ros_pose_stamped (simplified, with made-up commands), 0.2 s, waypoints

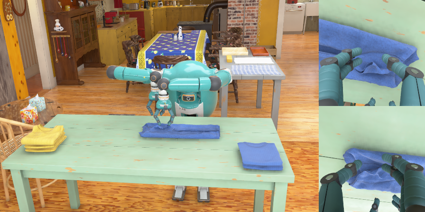R 387 -185 874, 4 -1 -100, -22 97 -2, 39, tips 0 -29 146, 12 28 147, -12 28 147. L 522 -115 867, 5 -1 -100, 23 -97 2, 40, tips 0 29 145, 12 -28 147, -12 -28 147. Base. Camera 2314 183 1661, -92 -17 -35, -16 99 -4
right_pose: {position: {x: 0.3873, y: -0.1848, z: 0.8740}, orientation: {x: -0.113, y: 0.993, z: -0.007, w: 0.018}}
right_gripper: {position: 0.0394}
right_thumb: {thumb_x: 0.0000, thumb_y: -0.0289, thumb_z: 0.1458}
right_index: {index_x: 0.0115, index_y: 0.0277, index_z: 0.1468}
right_middle: {middle_x: -0.0115, middle_y: 0.0276, middle_z: 0.1469}
left_pose: {position: {x: 0.5224, y: -0.1148, z: 0.8672}, orientation: {x: 0.993, y: 0.116, z: 0.027, w: 0.008}}
left_gripper: {position: 0.0395}
left_thumb: {thumb_x: 0.0000, thumb_y: 0.0290, thumb_z: 0.1455}
left_index: {index_x: 0.0115, index_y: -0.0276, index_z: 0.1467}
left_middle: {middle_x: -0.0115, middle_y: -0.0277, middle_z: 0.1466}
base: {forward: 0.0000, left: 0.0000, turn_left: 0.000}

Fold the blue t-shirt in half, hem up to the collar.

right_pose: {position: {x: 0.3858, y: -0.1785, z: 0.8660}, orientation: {x: -0.061, y: 0.998, z: -0.004, w: 0.011}}
right_gripper: {position: 0.0392}
right_thumb: {thumb_x: 0.0000, thumb_y: -0.0290, thumb_z: 0.1458}
right_index: {index_x: 0.0115, index_y: 0.0279, index_z: 0.1468}
right_middle: {middle_x: -0.0115, middle_y: 0.0278, middle_z: 0.1469}
left_pose: {position: {x: 0.5223, y: -0.1394, z: 0.8601}, orientation: {x: 0.998, y: 0.064, z: 0.015, w: 0.002}}
left_gripper: {position: 0.0398}
left_thumb: {thumb_x: 0.0000, thumb_y: 0.0287, thumb_z: 0.1455}
left_index: {index_x: 0.0115, index_y: -0.0278, index_z: 0.1466}
left_middle: {middle_x: -0.0115, middle_y: -0.0278, middle_z: 0.1466}
base: {forward: -0.0001, left: 0.0001, turn_left: 0.000}
